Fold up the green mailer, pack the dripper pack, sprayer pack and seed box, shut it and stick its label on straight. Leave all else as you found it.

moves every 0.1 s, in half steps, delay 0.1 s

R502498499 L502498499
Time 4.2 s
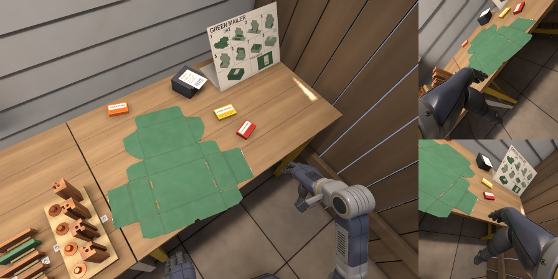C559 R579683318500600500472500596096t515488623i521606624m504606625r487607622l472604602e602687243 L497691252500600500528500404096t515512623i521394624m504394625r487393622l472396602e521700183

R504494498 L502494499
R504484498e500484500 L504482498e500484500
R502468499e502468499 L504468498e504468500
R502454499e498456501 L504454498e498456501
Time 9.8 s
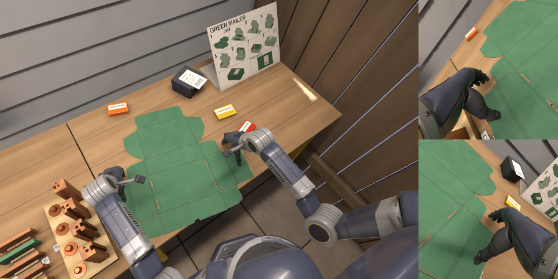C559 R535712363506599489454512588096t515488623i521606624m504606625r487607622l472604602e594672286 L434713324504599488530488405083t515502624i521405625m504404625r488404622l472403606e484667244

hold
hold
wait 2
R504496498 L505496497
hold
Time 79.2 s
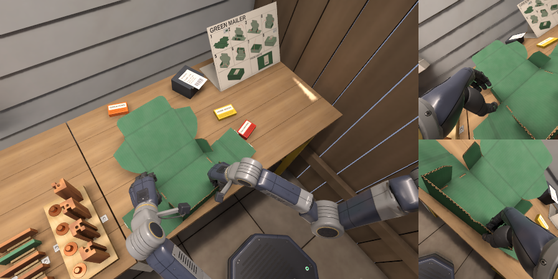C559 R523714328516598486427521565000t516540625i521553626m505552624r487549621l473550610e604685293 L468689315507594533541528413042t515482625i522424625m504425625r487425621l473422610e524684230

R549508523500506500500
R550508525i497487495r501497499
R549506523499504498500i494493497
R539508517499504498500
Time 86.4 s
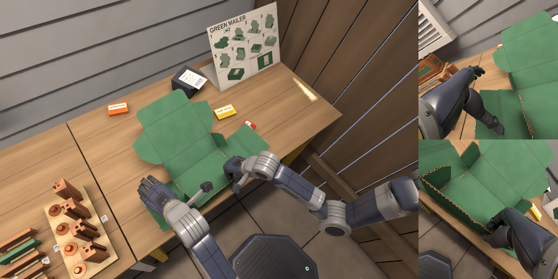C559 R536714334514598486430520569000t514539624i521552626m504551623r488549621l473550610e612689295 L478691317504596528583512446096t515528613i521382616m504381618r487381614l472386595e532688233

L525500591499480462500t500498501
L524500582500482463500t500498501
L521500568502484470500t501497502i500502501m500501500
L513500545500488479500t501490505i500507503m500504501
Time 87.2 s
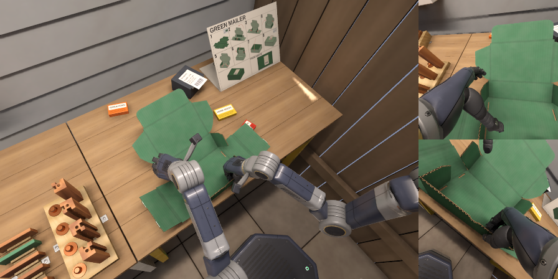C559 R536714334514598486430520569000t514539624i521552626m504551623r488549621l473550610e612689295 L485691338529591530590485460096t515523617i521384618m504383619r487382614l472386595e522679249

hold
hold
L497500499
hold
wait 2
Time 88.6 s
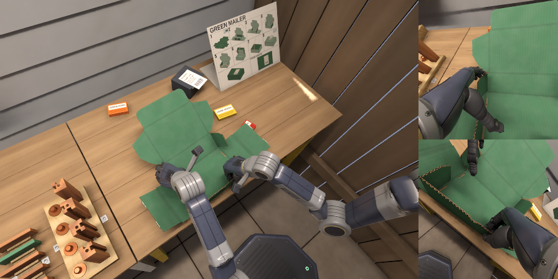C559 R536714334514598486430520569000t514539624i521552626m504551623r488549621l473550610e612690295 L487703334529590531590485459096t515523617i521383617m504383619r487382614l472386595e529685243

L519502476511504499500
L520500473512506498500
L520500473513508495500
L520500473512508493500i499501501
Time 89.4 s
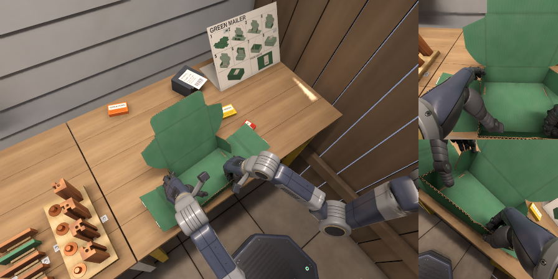C559 R536714334514598486430520569000t514539624i521552626m504551623r488549621l473550610e612690295 L495703324538583542584488448096t515523617i522383618m503381618r487382614l472386595e542692232

L519508476505508493500m501502501
L517512477506508494500m502503501
L515516482507506501500
L510516490508504507500
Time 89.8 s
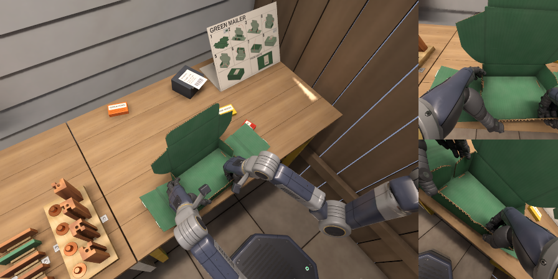C559 R536714334514598486430520569000t514539624i521552626m504551623r488549621l473550610e612690295 L498706319542579544581489443096t515523617i522384618m504381618r487382614l472386595e548694229

L508518493508502511500m502504501
L508520493509500513500i497501500m502505502
L509522495509500513500
L507522496509500513500i496502501
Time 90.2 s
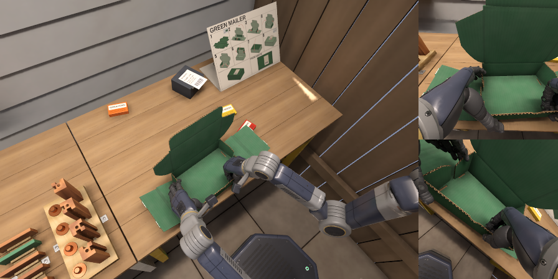C559 R536714334514598486430520569000t514539624i521552626m504551623r488549621l473550610e612689295 L499709318534580550581502442096t515523617i523382617m504381618r487382614l472386595e557695227

L507520501507500512500i495503501m502506502
L508518507506500511500
L510516510507500508500i494504501
L511516512506500506500m502505502
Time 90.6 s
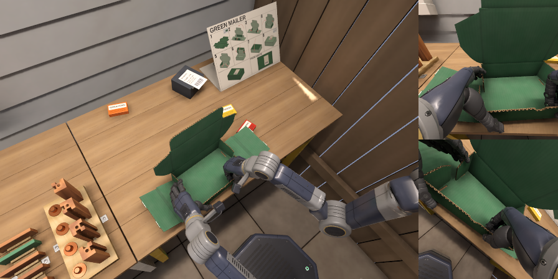C559 R536714334514598486430520569000t514539624i521552626m504551623r488549621l473550610e612689295 L500711319526579556580515442096t515523617i523382617m503383618r487382614l472386595e564695225

L510518515506500506500
L510518518504502507500i493504502
L509516513502502504500
Li493503501m504502501
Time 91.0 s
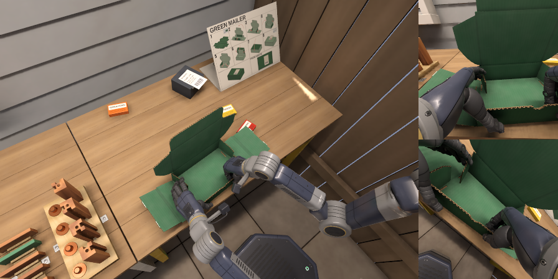C559 R536714334514598486430520569000t514540624i521553626m504552623r488550621l473550610e612689295 L501712321520578559579522443096t515523617i522383618m502385619r487382614l472386595e567695225

Lm505501501
Li493503501m505500501
Rt503522491i498487495m500497499r500499499
Rt501508498i499495499m500499500r500499500 Li492504501m506500501
Rt500499500i501501500m500501500r500501500l500501500 Lm506499500
Rt500498500i501502500m500502500r500502500l500503500 Lm507499500
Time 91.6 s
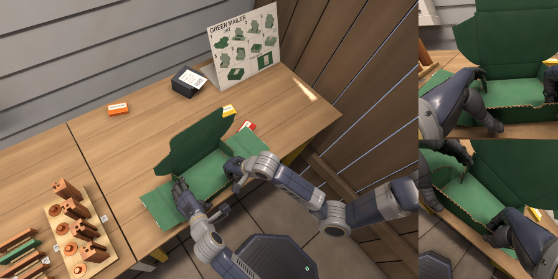C559 R536715334515598485430521569000t514539624i521554627m504553624r487551621l473550610e612690295 L501712321520578559579522444096t515523617i522382617m502384619r487382614l472386595e567695225

Rt500497500i501505500m500503500r500504500l500504500 Lm507499500
Rt500497499i500503499m500505500r500505500l500505500 Li491505501
Rt501489500i500511498m500512501r500514501l500516500
Rt501491500i500517498l500512500 Lm507499500
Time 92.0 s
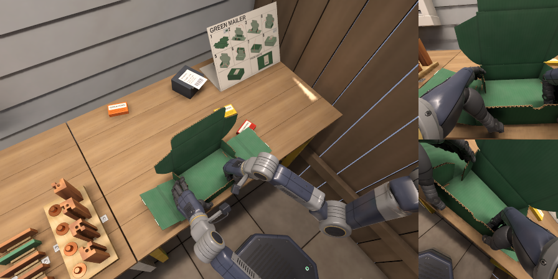C559 R536716334515598485430522569010t514533624i521557626m504559624r487558621l473558610e613690295 L501713321520578560579523444096t515523617i522382617m503384619r487382614l472386595e567695225

Ri500514498m500507501r500509500 Lm508498500
Ri500504500l500505500 Li490505501
Rm500501501 Li490506502
Ri500497501r500501500 Lt500501500
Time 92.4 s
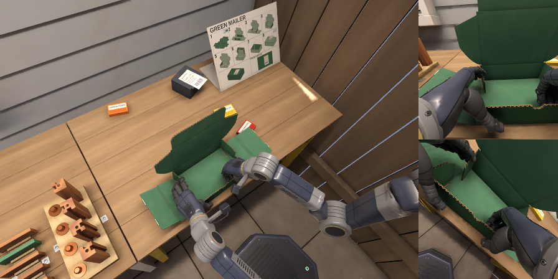C559 R536716334516598485430522569025t515527624i521569625m504566625r487567621l473568610e613690295 L501713321520578560579523444096t515523617i522382617m503383619r487382614l472386595e567695225

Lm509498501
hold
Li489507502
Lt500499500i489508502
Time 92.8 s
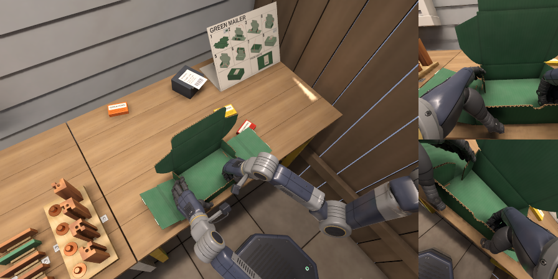C559 R536716334516598485430522569025t515527624i521567625m504567626r487567621l473569610e613690295 L501713321520578560579523444096t515524617i522382617m503382619r487382614l472386595e567695225

R503496501501500502500t500497500i500503500m500503500r500503500l500503500 Lm510500500
R504484500507502508500 Lt499499500
R505470497516504516500 Lm510500499
R509454495524504523500 Li488508502
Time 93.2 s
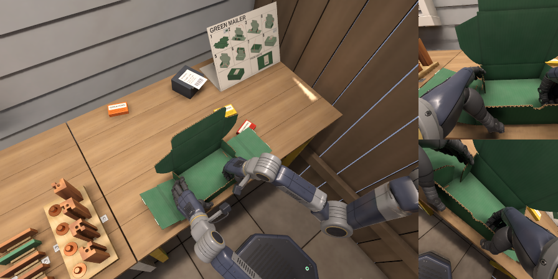C559 R536713334509599491430513571030t515524624i521570625m504569626r487570621l473572610e616691294 L501713322520578560580523444096t516524617i522382617m503382619r487382614l472386595e568695225

R511440496528504526500t500498500i500502500m500503500r500503500l500503500
R513426491521504522500t500498500e527506492 Li488509502m511500500
R515424494513502516500t500496500i500503500m500504500r500503500l500504500 Lm511501500
R517462536507504517500t500496500i500504500m500504500r500503500l500504500
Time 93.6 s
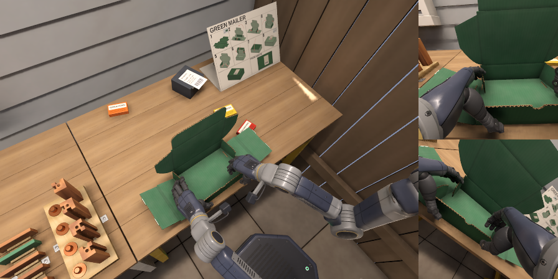C559 R538698333493599507432490573035t515522624i521572625m504573626r487573621l473575610e623693293 L501713322520578560580523444096t515524617i522382617m503382618r487382614l472386595e567695225

R521506584501508522500 Lt499499500
R525528607498510526500 Li488509503
R523530608499510528500 Lm512501501
R519536592502508524500
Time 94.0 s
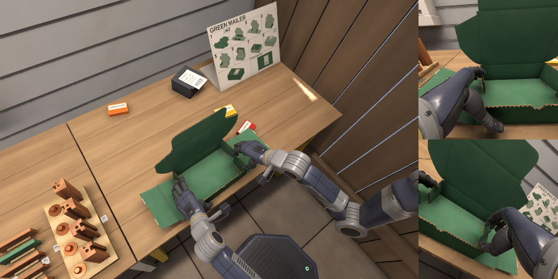C559 R542701354475597509440478577041t515519624i521575625m504576626r487575621l473578610e631695296 L501713322520578560580523444096t515523617i522382617m503382618r487382614l472386595e567695225

R512546571501506518500 Li487510502
R500558541501504511500 Li487510502
R492564518500498504500
R492548507500474500500 Lm513501500
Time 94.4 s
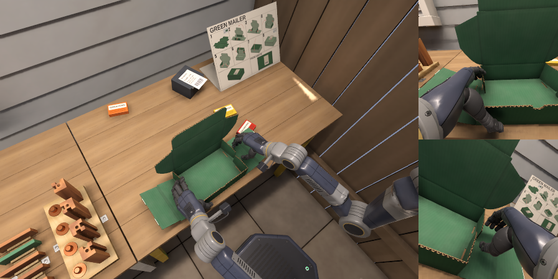C559 R542713364467594509443472577041t515519624i521575625m504576626r487575621l473578610e635695296 L501713322519578560580523444096t515523617i522383617m503382619r487382614l472386595e568695225

R496526505499450498500e490500515 Lt500501500
R481510494500438500500e473498526
R461502478501436502500
R439498472501462502500 Li487508502m513502500
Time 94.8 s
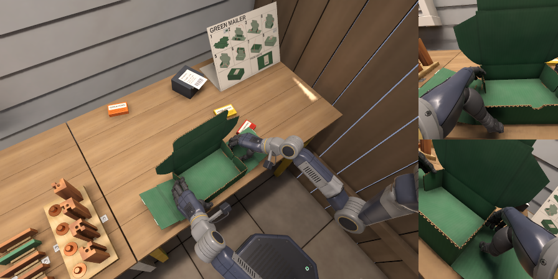C559 R538716363467594495416473548041t515519624i520574625m504576626r487575621l473578610e630694301 L501713322519578560580523444096t514523617i521384618m503382618r487382614l472386595e568695225

R425498475500498500500
R433498482500528500500 Lm513503500
R451498490500544500500
R472498495501534502500 Li486509502m513504501
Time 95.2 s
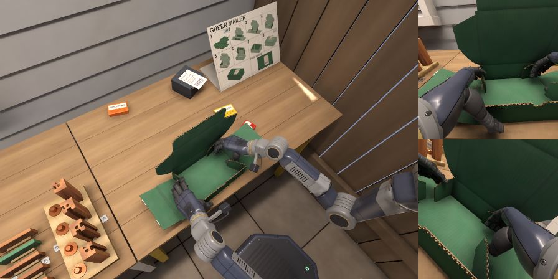C559 R524716359467594500424473559041t515519624i521575625m504574626r487575621l473578610e623693301 L501713322520578560580523444096t515524617i522383618m503381618r487382614l472386595e567695225

R489496497501516502500
R507492501500496500500m501501500 Lm514505502
R524484503502482499500
R540466503502474499500m501501499 Lm514506502
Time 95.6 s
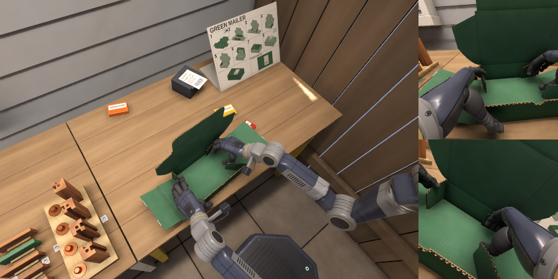C559 R525714359466594500424472559041t515519624i521575625m504574625r487575621l473578610e624693301 L501713322520578560580523444096t515524617i522383618m503381618r487382614l472386595e567695225

R550444504500472500500
R550430509500480500500m500502500 Lt500499500i486509501m514506502
R545424512m499501500
R535436510m499500501 Lm514507502
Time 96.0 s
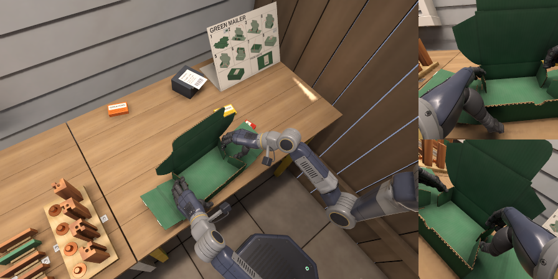C559 R535700361466594496417472548042t515519624i521575625m504576625r487575621l473578610e624693303 L501713322519578560580523444096t515523617i522384618m503381618r487382614l472386595e567695225

R522460506 Lt500500501i485508501
R511480503
R504492500 Lm514507502
Lt500499500
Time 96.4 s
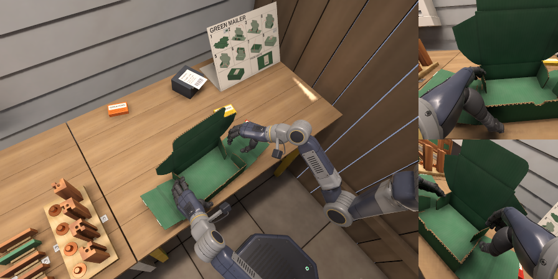C559 R538695361466594496417472548042t515519624i521575625m504576626r487575621l473578610e623693304 L501713322519578560579523444096t515524617i522384618m503382618r487382614l472386595e567695225

hold
Li485507501m514508502
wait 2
R500498500 Li484507500
hold
R500500500 Lt499500500
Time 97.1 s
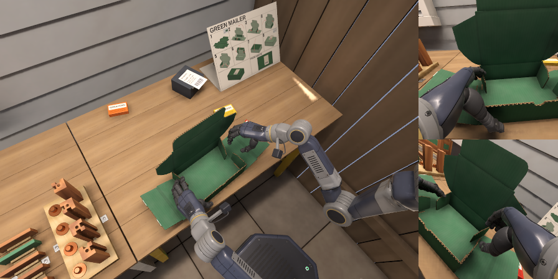C559 R538695362466594496417472548042t515519624i521575625m504576626r487575621l473578610e623693304 L501713322519578560579523444096t515523617i522384618m503382618r487382614l472386595e567695225

Lm515509503
Li484506500
R513498507502498504500t500506500i500494500m500493500r500495500l500496500
R549496530511498508500t500502500i500497500m500498500r500494500l500494500
R580494554520500512500t501509499i500495499m500497499r500494500l500493499
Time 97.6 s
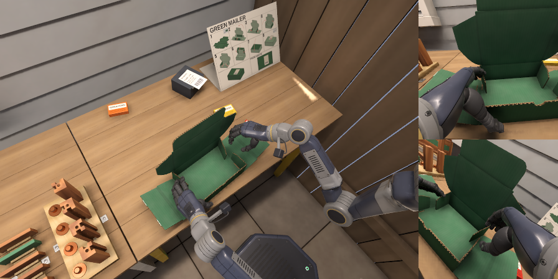C559 R542694365464593499417468546034t515522624i521571625m504571626r487571621l472574610e626693304 L501713322519578560579523444096t515523617i522384618m504382619r487382614l472386595e567695225

R594494563523498513500t500504500i500495500m500495500l500498499 Li483506500
R595494565523498513500r500496500l500495500 Lm515510502
R594494563524500514500t500502500i500496500m500495500 Li483505500
R584506559524496514500t500503499m500498499
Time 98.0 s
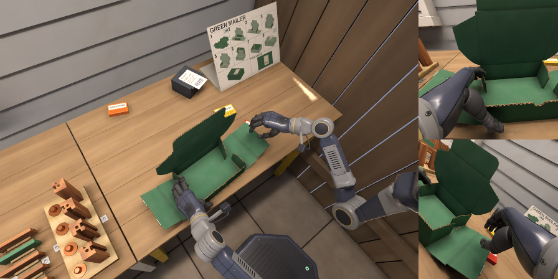C559 R562693379455588515421452538025t515526624i521566625m504567626r487566621l472568609e634695301 L501713322519578560580523444096t515523617i522384618m504382619r487382614l472386595e567695225

R564534547519486517500t501514496i500493498m500496498l500499500 L504510500
R542560536512478521500t500501500i500499500m500499500 Li483505499
R529576528508474523500t500505499i500497499m500498500
R518580520508476523500t499493502i500503501m500501501
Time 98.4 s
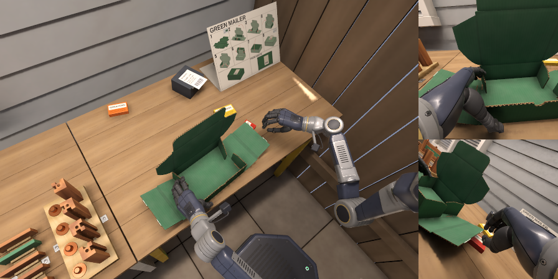C559 R573704388439578516425437522016t515533623i521563624m504564625r487566621l472567609e633695303 L501713322519578560579523444096t515523617i522384618m504382619r487382614l472386595e567695225

R508572510507480517500t500502500i500499500m500499500
R497558499504486511500t500496501i500503501m500501500 Li482504499m515510503
R491538491501492506500t500498501i500501501 Lt500500499m516511502
R485518485501496502500t500494501i500504500m500503500r500502500l500503500
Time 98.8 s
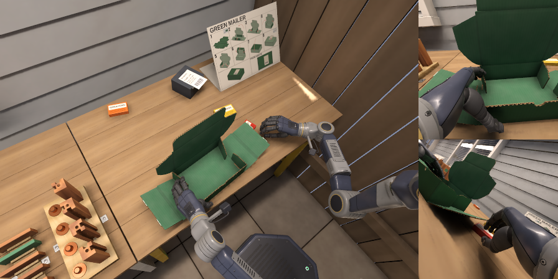C559 R573717389430571511430429512019t515530624i521564625m504565625r487566621l472567609e630694308 L501713322519578560579523444096t515523617i522384618m504382619r487382614l472386595e567695225

R484500484500496500500i500503500 Li482504498
R484490484501498502500t500494500i500506500m500506500r500506500l500506500 Lt502501500
R484484484501498502500
R486482483499496503500
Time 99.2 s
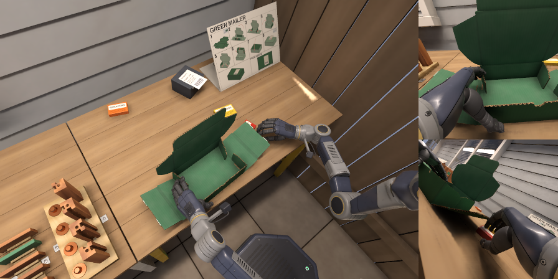C559 R569715385429570510431428510031t515524624i521570625m504570625r487571621l472573609e631694306 L501713322519578560579523444096t517524616i522384618m504382618r487382614l472386595e567695225

R482478480500494504500r500501500 Lt501500500i481503498
R483480482502494504500
R491486487501496502500 Lt500499500
R496494493 Lm516512503
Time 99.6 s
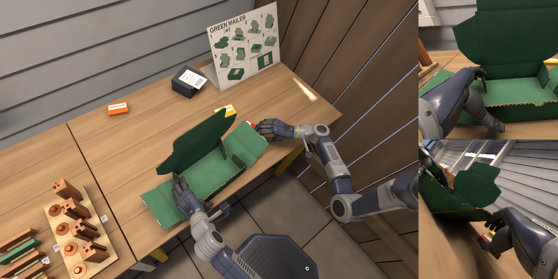C559 R566712382427568508432427507033t515523624i521571625m504571625r487572621l472574609e631694305 L501713322519578560579523444096t517524616i522384618m504382618r487382614l472386595e567695225

Lt498499500
hold
Li480503498
Lt499501500i480502498
R497494495500498500500t500493500i500506500m500506500r500506500l500506500 Lt500501500
R487474480500490504500i500507500m500507500l500507500
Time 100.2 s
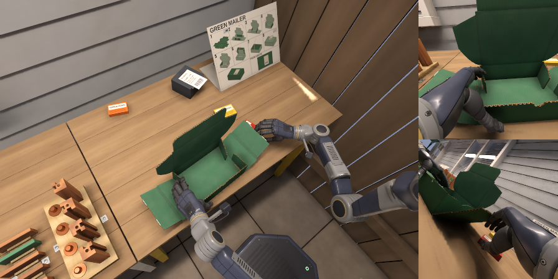C559 R565711381427568507432427507036t515522624i521572625m504573625r487573621l472575609e631694305 L501713322519578560579523444096t515523616i522384618m504382619r487382614l472386595e567695225

R475460466501484506500m500505500l500505500 Lt503500501
R468458463501480506500t500492500i500510499m500507500r500507500l500507500 Lt504500500
R461464462499480507500t500494500i500509499l500505500e481496508 Lt502500500
R454470461499480507500i500508500l500504500 Li480502497m516513503
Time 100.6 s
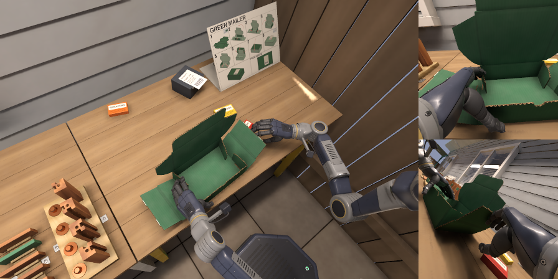C559 R558703374423564497436423497055t515512624i521583625m504581625r487582621l472584609e629694306 L501713322519578560579523444096t518524617i521383618m504382619r487382614l472386595e567695225

R451478461498482505500i500505500
R451482461500482504500
R448490460501484502500i501502500
R448502467501486497500
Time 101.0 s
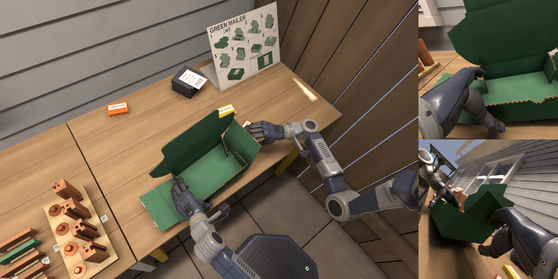C559 R547698365422562487439421489058t515511624i520585625m504583625r487583621l472586610e626693307 L500712321519578560580524445096t518524617i519382617m504381619r487382614l472386595e568695225

R451512472502486495500i501501500
R450518471502484492500i501501501 Li483505499m517515502
R445524466503482485500i502499501
R453524469509480470500i502498501 Li485509501m519518504
